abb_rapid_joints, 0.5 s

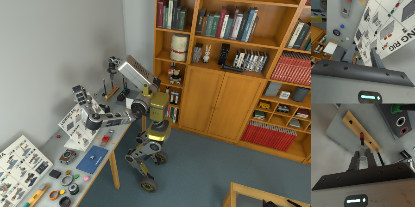R joints 97 37 -98 35 -75 88 117, 601 -389 187, 9 15 -98, -87 50 0, 21. L joints 129 57 -110 99 -57 82 -31, 442 224 314, 11 -33 -94, 95 32 0, 45. Torso joints 324. Base. Camera -389 1094 1227, 24 -75 -62, -94 -33 3
T_ROB_R: MoveAbsJ [97.3,37.4,-98.0,35.1,-74.9,88.0,117.4], vmax, fine, tool0;
T_ROB_R: g_MoveTo 20.7;
T_ROB_L: MoveAbsJ [129.1,57.1,-110.3,99.5,-57.3,82.1,-30.7], vmax, fine, tool0;
T_ROB_L: g_MoveTo 44.9;
Set_torso [324.3];
Set_base [0.0,0.0,0.0];

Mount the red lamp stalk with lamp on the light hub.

T_ROB_R: MoveAbsJ [107.9,44.8,-97.0,53.9,-75.3,95.6,130.3], vmax, fine, tool0;
T_ROB_R: g_MoveTo 0.5;
Set_base [-0.1,-0.1,0.0];
